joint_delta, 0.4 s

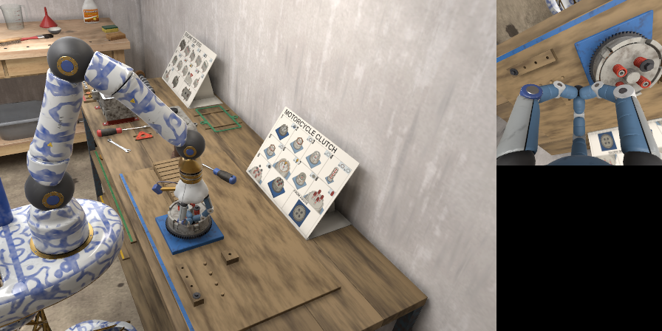R joints 6 12 -21 126 5 43 -62, 378 -149 137, 0 -1 -100, 85 52 0, 4, tips 0 -12 132, 8 5 133, -8 5 132. Torso joints 534. Base. Camera -36 -923 919, 51 66 -56, 82 -57 7

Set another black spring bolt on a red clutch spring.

R508504589489476505183496t500505497i492495494m508495494 B500500500
